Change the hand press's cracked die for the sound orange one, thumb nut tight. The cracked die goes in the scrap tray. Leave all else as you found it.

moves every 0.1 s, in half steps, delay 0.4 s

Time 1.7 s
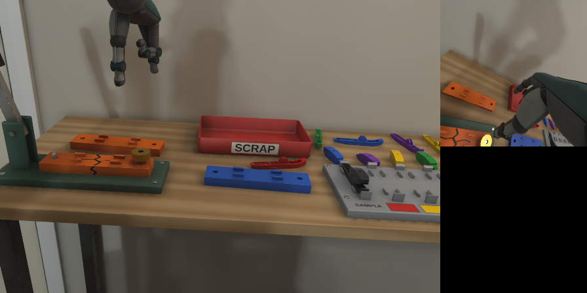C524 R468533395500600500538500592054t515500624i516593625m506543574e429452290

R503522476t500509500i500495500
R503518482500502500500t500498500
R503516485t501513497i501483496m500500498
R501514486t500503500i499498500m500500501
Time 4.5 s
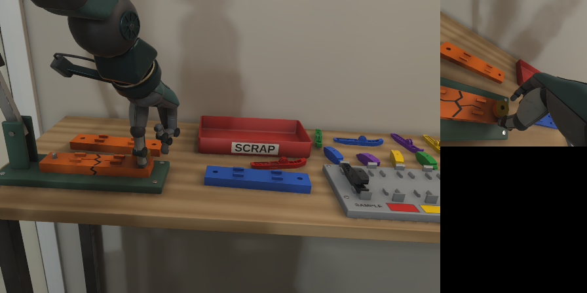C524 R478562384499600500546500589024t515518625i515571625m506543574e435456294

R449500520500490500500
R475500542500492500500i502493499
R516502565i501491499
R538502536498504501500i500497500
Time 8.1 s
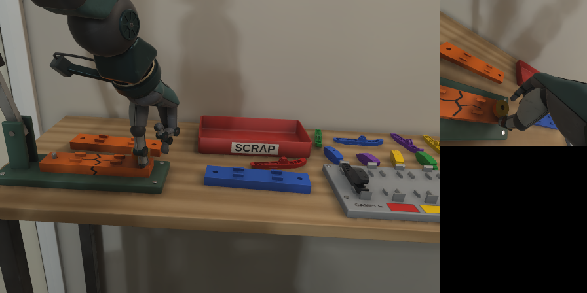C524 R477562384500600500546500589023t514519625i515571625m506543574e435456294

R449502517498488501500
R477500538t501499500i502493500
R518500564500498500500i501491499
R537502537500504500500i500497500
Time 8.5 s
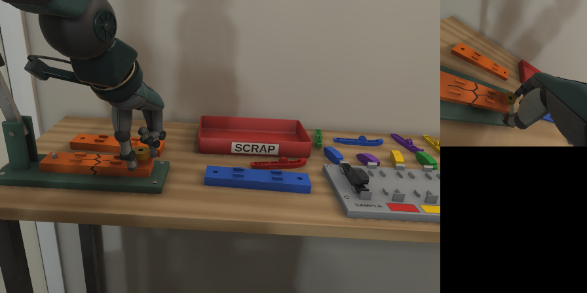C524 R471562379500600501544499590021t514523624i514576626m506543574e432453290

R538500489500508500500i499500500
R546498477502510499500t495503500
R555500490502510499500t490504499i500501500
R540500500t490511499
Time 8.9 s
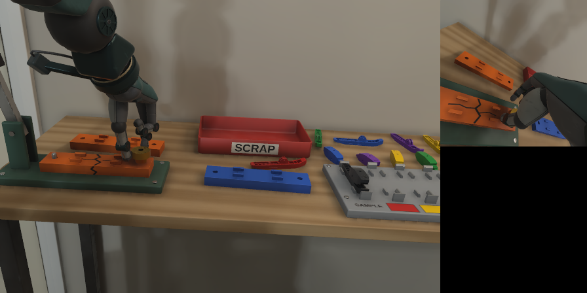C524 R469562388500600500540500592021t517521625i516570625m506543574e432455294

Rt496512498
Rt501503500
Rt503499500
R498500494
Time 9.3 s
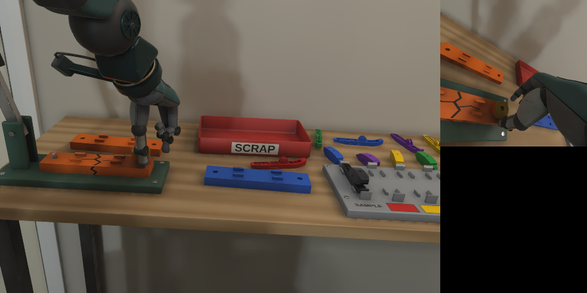C524 R478562385500600500546500589024t514518625i515571625m506543574e435456294

R482500463
R465498438498500501500
R460498466498496501500
R459500511500492500500
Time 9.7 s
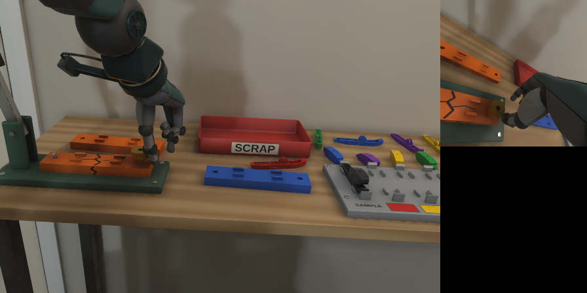C524 R479562385500600500546500589019t514523624i515572625m506543574e436457295

R456502525498490501500
R449500517498490501500
R477500541i501493499
R518500564i501491499
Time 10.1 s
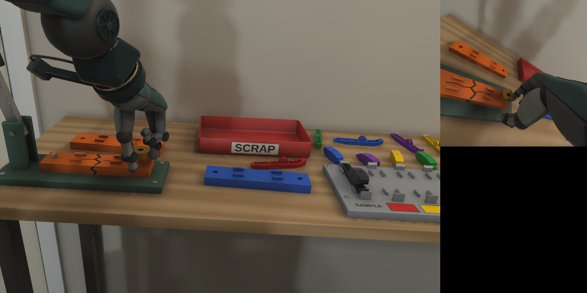C524 R472561377500600500545500589020t515523624i515573626m506543574e432453289

R537502537500504500500i500497500
R539500490502508499500i500500501
R546498477502510499500i500501500
R551500483500510500500t491504500
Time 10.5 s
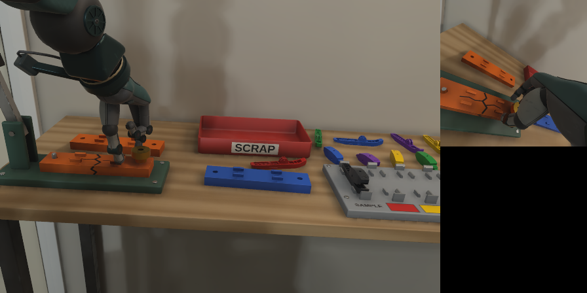C524 R467561385500600500540500592020t515522624i515572625m506543574e431454292

R521500463t490511499
R482498439t495512499
R460496463502496499500t500503499
R461500510500492500500t502499500
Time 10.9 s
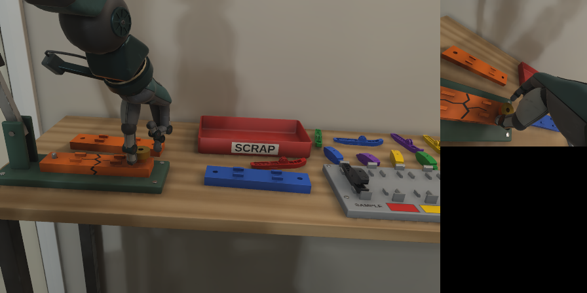C524 R475562385499600500545501589029t520513625i515571626m506543574e434456294

R457504524498490501500
R449502517498490501500
R477500538500492500500i502494500
R518500564500498500500i501492499
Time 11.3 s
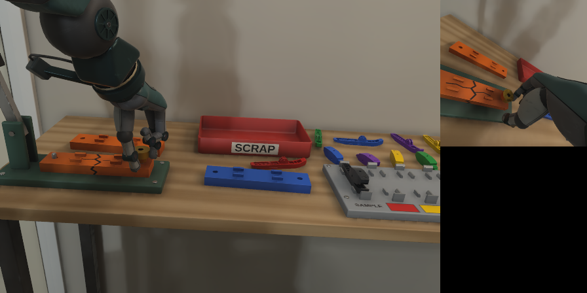C524 R472561377500600501545499589019t513524624i514573625m506543574e432453289

R537502537500504500500i500498500
R539500490500508500500
R546498477500510500500
R551500483500510500500t490504500
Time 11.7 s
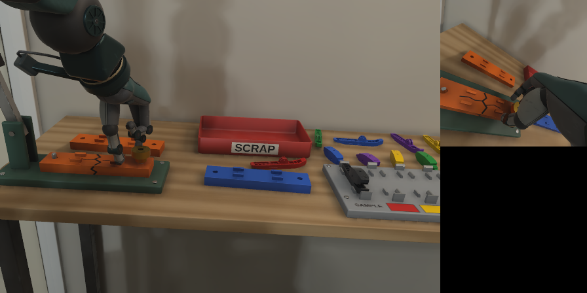C524 R467561385500600500540500592020t515523624i516572625m506543574e431454292

R523500462t490511499
R482498436t495512499
R460496463502496499500t500503499
R459500511500492500500t502499500
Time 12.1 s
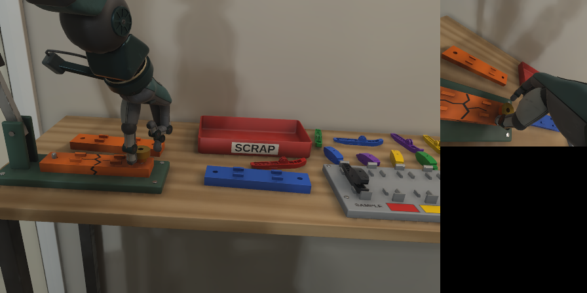C524 R475562385499600499545501589030t520512625i515571626m506543574e434456294

R456504525498490501500
R449502517498488501500
R479498539500492500500t501499500
R518498564500498500500i501492499
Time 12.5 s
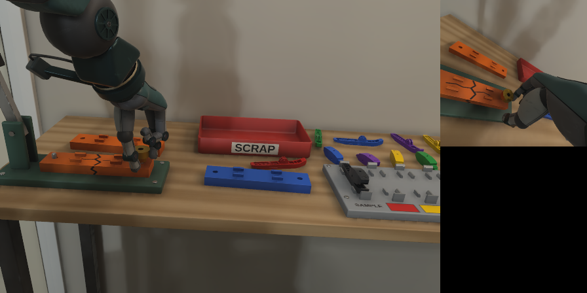C524 R472561377500600501545500589019t513524624i514573626m506543574e432453289

R537502537500504500500i500498499
R538500489500508500500
R546498477502510499500i500501500
R551500483502510499500t490504500
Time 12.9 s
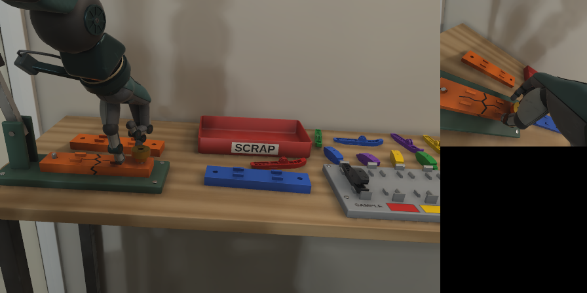C524 R467561385500600500540500592020t515522624i515572626m506543574e431454292

R523500462t489511499
R482500436500502500500t494512498
R460498463500496500500t500504499
R459500511500492500500t503499500
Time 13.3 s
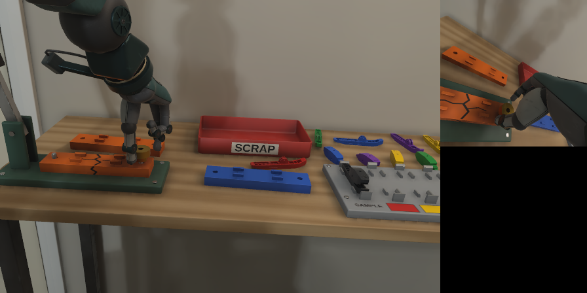C524 R475561385500600500545500589030t520512625i515571625m506543574e434456294

R456502525498490501500
R449500517498490501500
R479498539500492500500i501493500
R521500564500498500500i500494500
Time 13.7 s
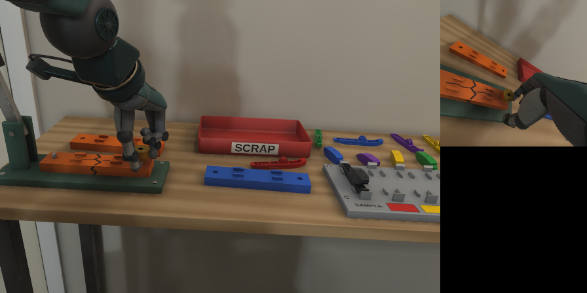C524 R472561377500600500545500589018t513524624i515573625m506543574e432453289

R537504537500504500500i500499500
R538500489500508500500
R546496477502510499500
R552500484502510499500t492505500
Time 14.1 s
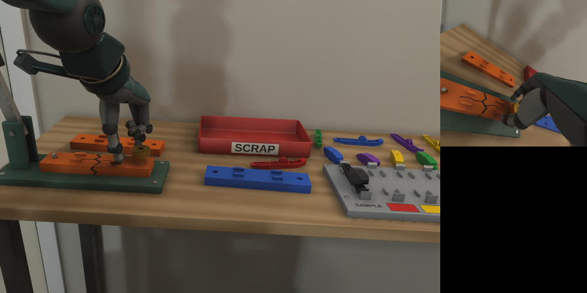C524 R467561385500600500540500592020t515522624i515571625m506543574e431454292

R519500463t494511499
R479500436t498510499
R462496462500496500500t501502500
R461500510498492501500t502499500
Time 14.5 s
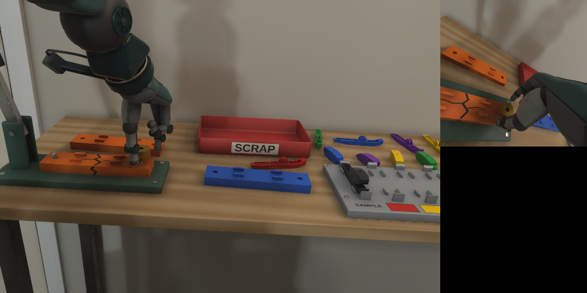C524 R475561385500600500545500589029t516513625i515571625m506543574e434456294

R456502525498490501500
R451502516500490500500
R482500537i501494499
R521502564i500494499
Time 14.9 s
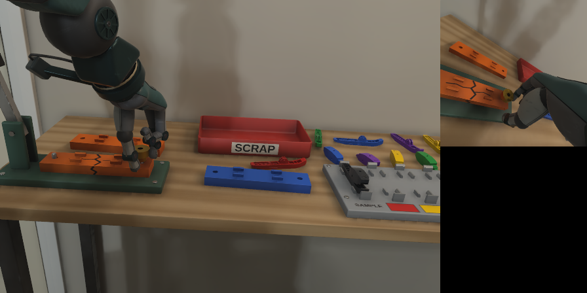C524 R472561377500600500545500589019t514524624i515574626m506543574e432453289

R537504537498504501500i500499500
R532500488500508500500
R518496466
R505498472t491503500
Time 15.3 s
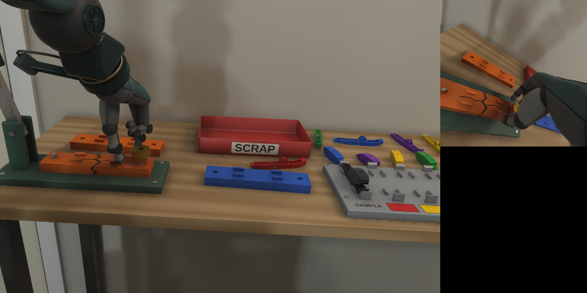C524 R467561385500600500540500592020t515522624i516572625m506543574e431454292

R500500484t489504499
R496500493t494504499
Rt499501500
Rt502500500
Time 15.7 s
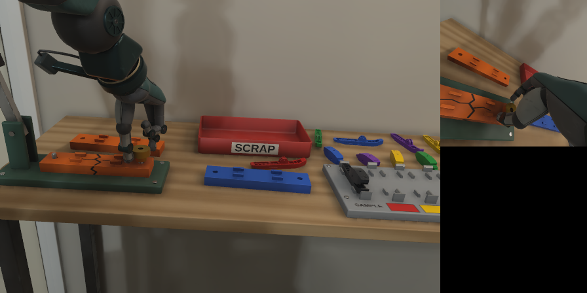C524 R472561384500600500543500590023t519520625i515571625m506543574e433455294

Rt503504500i500496500
hold
Rt501499500i499495500
Ri500495500
Ri500495500
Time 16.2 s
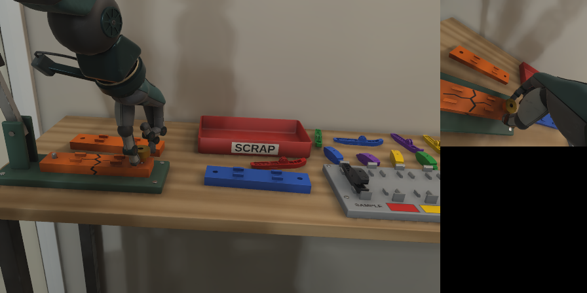C524 R472561382500600500543500590019t513523624i515571625m506543574e433454292

Ri500495500
Rt501502500i500498499
Rt501507499i501494498m500500499
Rt501508499i501493498m500500497
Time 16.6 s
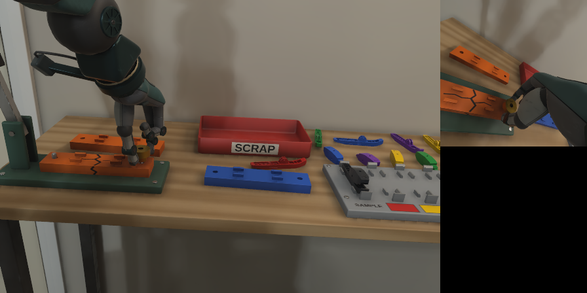C524 R471561382500600500543500590017t514523624i515566625m506543574e433454292

R500496500t501505499i501495498
R500490500t500505499i501494498m500500497
R500478500m500500497
R501466504t500507499i501492499m500500497
R514464525t500508498i501491498m500500497
R529470549t500507499m500500497
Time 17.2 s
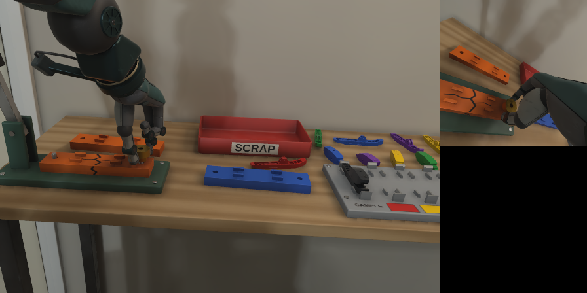C524 R471561382500600500543500590014t515525624i515564625m506543572e433454292

R541486570t500505499i500496499m500500497
R544496576500502500500t499499502i499503503m500500507
R529502552t499500502i499503503
R510502518t500501501i500500501
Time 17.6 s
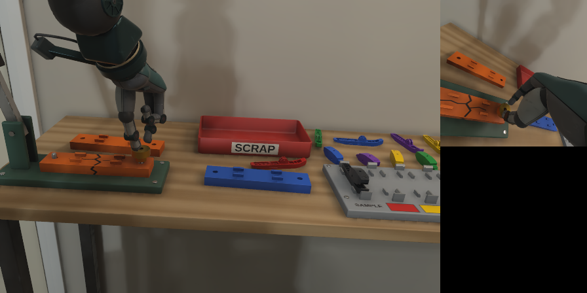C524 R473555384500600500543500590005t515530623i516557624m506543568e432453291

Rt501505500i501494500
Rt500506500
Rt500505500i501495499
R497500497500500500500t500493500i499507500
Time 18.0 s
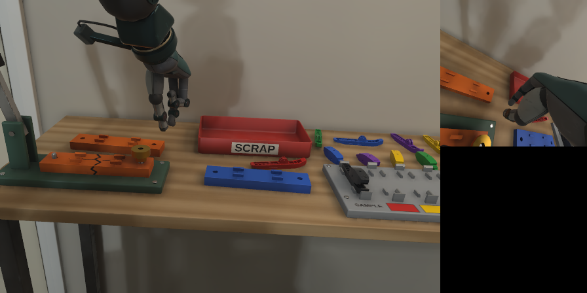C524 R480554398499600499544501590004t515532624i516558626m507543572e437461300

R485500489500498500500t500485500i498519500
R472500479
R453500464500494500500
R445508457500494500500
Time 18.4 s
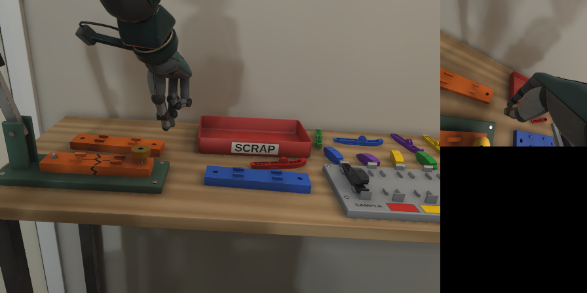C524 R480554398500600500544500590000t515537624i517552626m506544574e437461300

R452530462500494500500
R468546478
R490536498
R507536502498502501500
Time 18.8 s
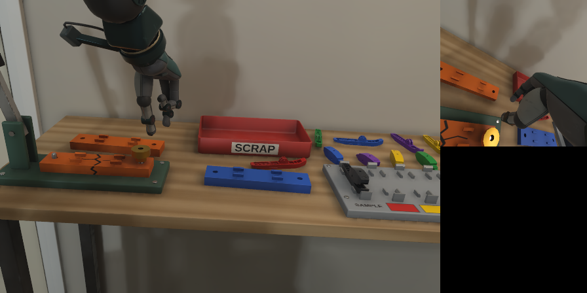C524 R475554394500600500542500591018t515523624i515570626m507544574e434457296

R524536488498506501500t503496502
R535536473498508501500
R547536478500510500500t496496502
R546536477502508499500t490493502
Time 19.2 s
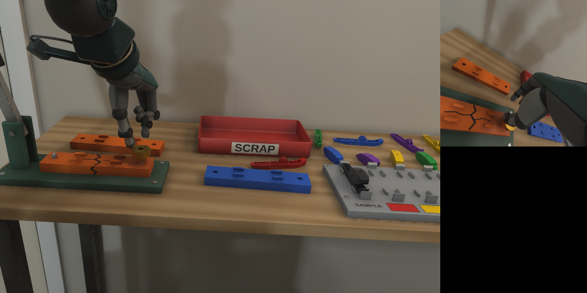C524 R468557389500600501539499592017t513525623i515571626m507544574e432455294

R517536449500506497500t485493502
R487536432500500497500t481492502
R475532461499494498500t478484504
R469528500497490497500t480473506
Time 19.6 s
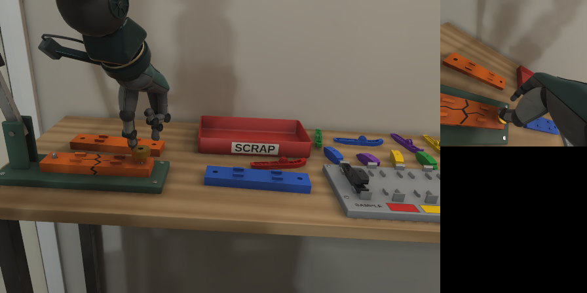C524 R474557386499600500544501590016t529526623i515571626m507544574e433455293

R457528508496488498500t475468505
R457528511497488500500t478465504
R491522542t493480502
R525502560500498500500t508504500i501495499
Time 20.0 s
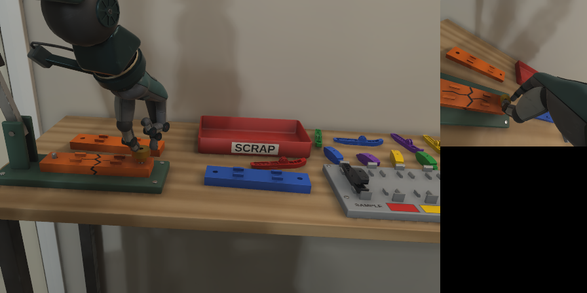C524 R472558379499600502546499589000t526542619i515572626m507544574e432452288

R538502526500504500500t513511500i501499499
R531500484500506500500t509510500
R515496469502506499500t504513499i500501500
R502498475t501512499
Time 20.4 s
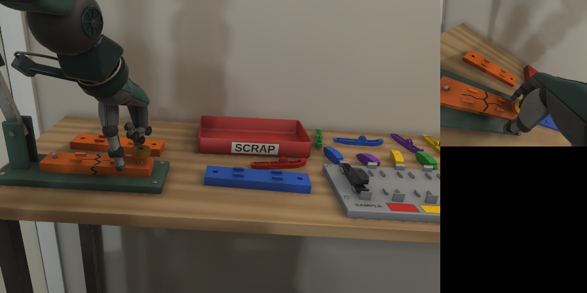C524 R466561384500600500540500592033t502510624i515572626m507544574e431454292

R497498487500500500500t500510499
hold
Rt499504499
Rt499503499
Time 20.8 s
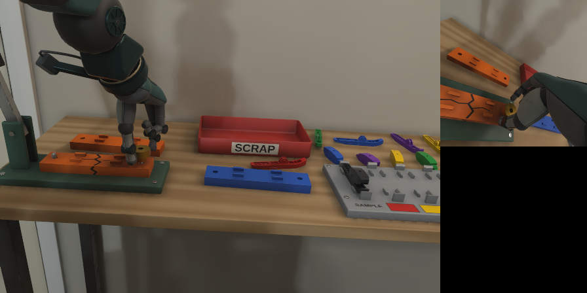C524 R472561384500600500543500590024t516518625i516571625m507544574e433455293

Rt499501500i500496501
Rt499499500i500496500
Ri500495500
Rt499500500i500494500
hold
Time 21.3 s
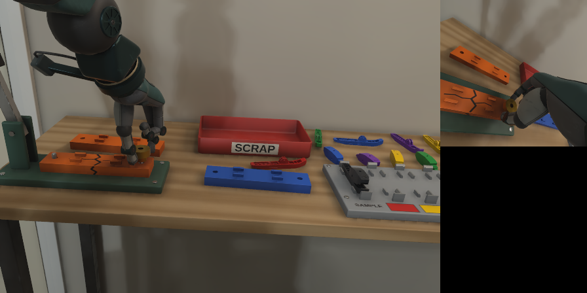C524 R471561382500600500543500590018t516524624i516571625m507544574e433454292

Ri500495500
Rt499504500i500496499
Rt500509498i501492497m500500498
Rt501514497i502488496m500500497
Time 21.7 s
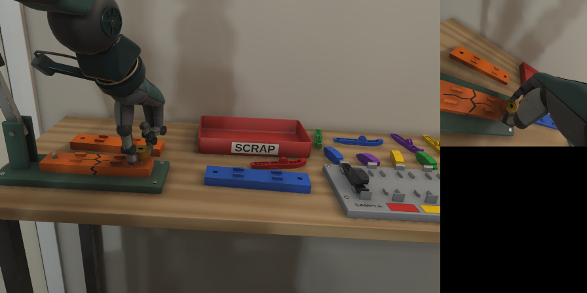C524 R471561383500600500543500590016t516523624i516565626m507544574e433454292

Ri502487496m500500497
Rt500513497i502487496m500500497
R500496500t500510498i501489497m500500497
R500488500t500506499i501493499m500500497
R500474500m500500497
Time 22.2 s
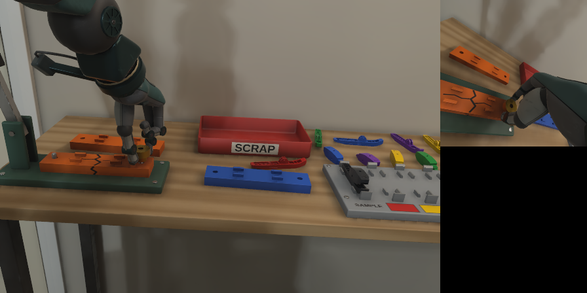C524 R471561383500600500543500590014t516525624i516563625m507544572e433454292

R504464507t499508499i501492498m500500497
R516462528t499509498i501491497m500500497
R531474552500500500500t500508498i501493498m500500497
R543490571t500505499i500495499m500501498
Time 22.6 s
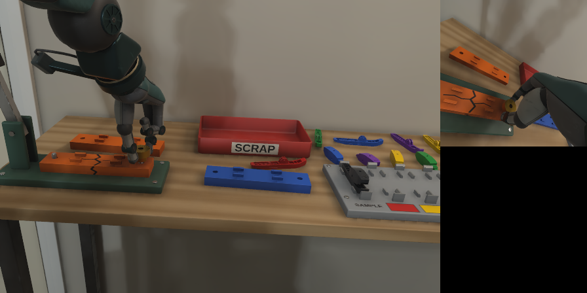C524 R471560383500600500543500590014t516524624i515564626m507544568e432454292

R544500573500502500500t499500501i499502502m499500510
R528502545t499499502i499502502
Rt500500502i500500502
R499498498t500503501i500497501m500500502
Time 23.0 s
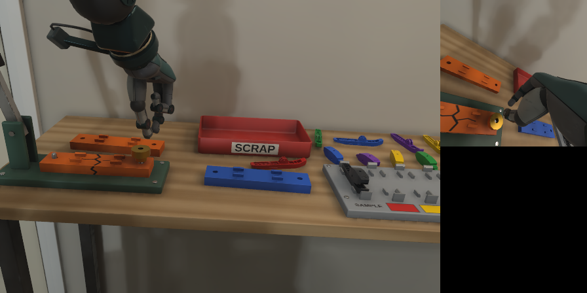C524 R476553390500600500543500590000t516533623i517554623m507544564e433455293

Rt500506500i500495500
Rt500506500i501496499
Rt500506500
R499500498t500498500i499504500
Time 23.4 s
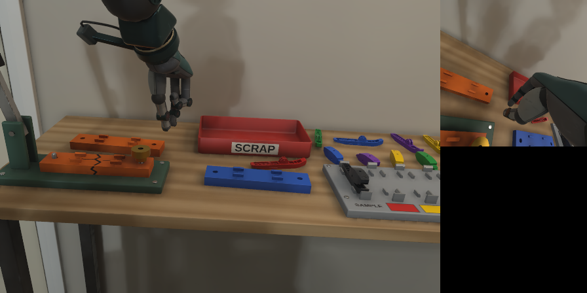C524 R481553398500600500544500590001t515534625i516555626m506544574e437461300

R491500492500498500500t500485500i498518500
R477500483t500483500i498519500
R457500468500496500500i499514500
R442504457500494500500
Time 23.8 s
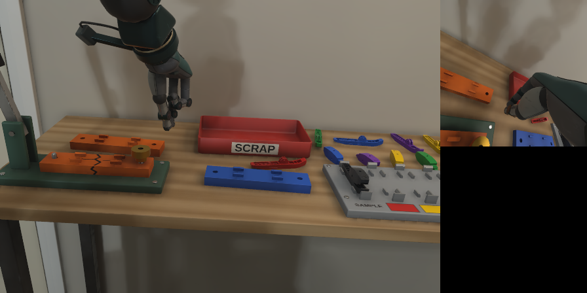C524 R481554398500600500544500590000t515539625i517552626m506543574e437461300

R446522459500494500500
R460542471500496500500
R484540493
R503536503t502499500
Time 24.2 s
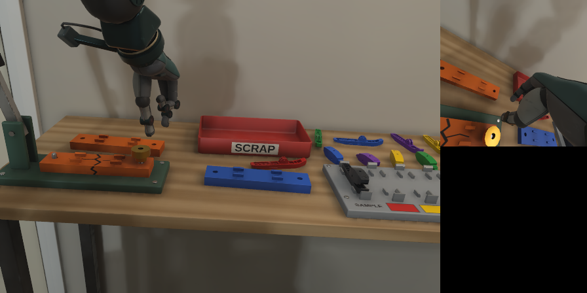C524 R474554393500600500542500591018t515523625i515570626m506543574e435458297

R520536493498504501500
R532536476498508501500t503499501
R543536476500510500500t498498501
R550534481500510500500t492496502
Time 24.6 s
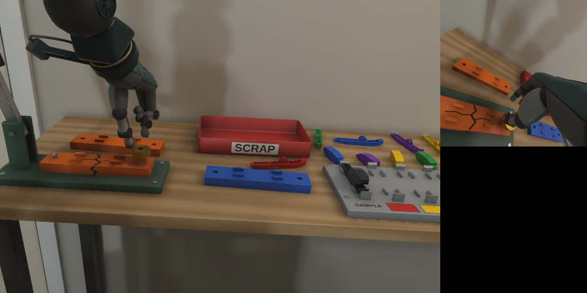C524 R468557389501600501539499592018t513524624i515571626m506543574e431455294

R526534460t489495502
R494534431500502497500t483496502
R476532450500496497500t480490503
R469530492500490497500t480478506
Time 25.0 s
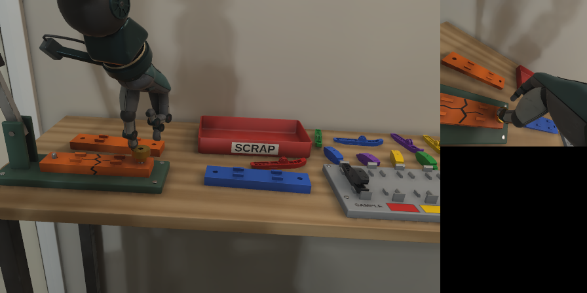C524 R474557386499600500545500589018t529524623i515571626m506543574e433455293

R460512521500488497500t489492501
R451500516499488498500t498501499
R474496538499492498500t502504499i502493499
R513496565i502491499
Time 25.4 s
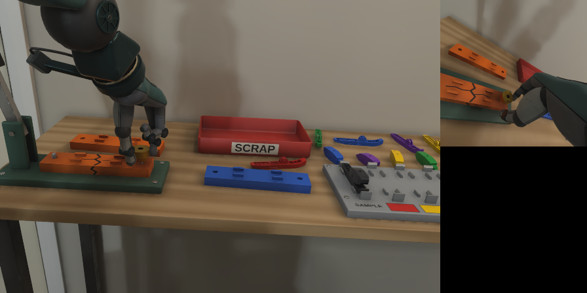C524 R472561377499600500546500589020t518523625i514573626m506543574e432452289

R536502543500502500500i501497499
R538500492502508499500i499500500
R521496466
R505500469t492504499
